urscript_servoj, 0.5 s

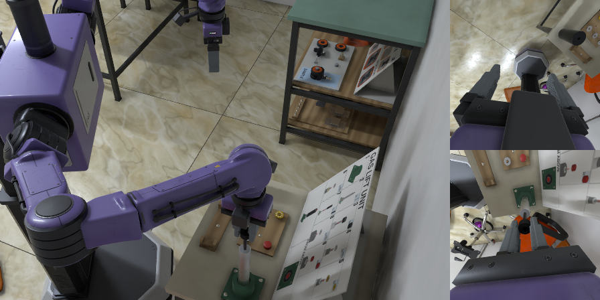R joints 132 64 47 100 75 101 -67, 497 -365 268, 0 0 -100, 90 -43 0, 23. L joints 162 18 26 109 -6 -75 55, 449 163 351, 0 0 -100, 0 -100 0, 94. Torso joints 750. Base. Camera 429 -909 1106, 3 68 -73, 100 -6 -1
servoj([2.3010, 1.1254, 0.8239, 1.7520, 1.3040, 1.7552, -1.1715]) # right
rq_move(193) # right
servoj([2.8277, 0.3177, 0.4531, 1.9107, -0.0967, -1.3139, 0.9541]) # left
rq_move(0) # left
set_torso([0.750])
set_base([0.000, 0.000, 0.0000])

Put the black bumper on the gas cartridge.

servoj([2.2582, 1.1344, 0.8179, 1.7622, 1.3013, 1.6980, -1.1409]) # right
rq_move(255) # right
set_base([0.000, 0.000, -0.0001])
